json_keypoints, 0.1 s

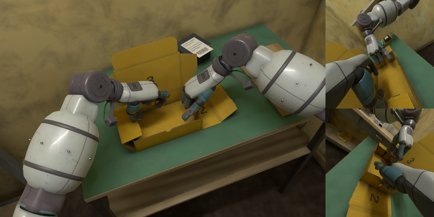R 739 -21 33, 13 -1 -99, 7 100 0, 0, tips 84 118 98, 32 62 90, 7 62 93. L 725 147 78, 16 -9 -98, -30 94 -13, 30, tips 24 -23 133, 25 -93 135, 9 -55 93. Base. Camera 197 147 710, 64 -5 -77, -20 -97 -10
{"right": {"points": [723.2, -19.3, 152.1, 738.4, -30.8, 33.2, 739.7, -10.9, 33.1], "thumb": [83.6, 118.0, 98.3], "index": [32.2, 62.1, 90.4], "middle": [7.1, 61.8, 93.0]}, "left": {"points": [706.1, 157.5, 195.7, 717.5, 170.7, 74.3, 732.8, 123.1, 81.0], "thumb": [24.3, -22.7, 133.3], "index": [24.5, -92.5, 135.0], "middle": [8.7, -54.6, 93.2]}, "base": [0.0, 0.0, 0.000]}

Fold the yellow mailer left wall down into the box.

{"right": {"points": [726.9, -17.7, 131.0, 739.0, -33.5, 12.2, 740.4, -13.6, 11.4], "thumb": [83.4, 118.3, 98.5], "index": [32.0, 62.1, 91.5], "middle": [7.1, 62.8, 99.0]}, "left": {"points": [700.4, 201.8, 226.4, 712.6, 202.9, 104.5, 724.7, 156.4, 115.3], "thumb": [24.2, -24.0, 133.3], "index": [24.5, -92.8, 135.0], "middle": [8.0, -53.8, 93.3]}, "base": [0.1, 0.0, 0.000]}
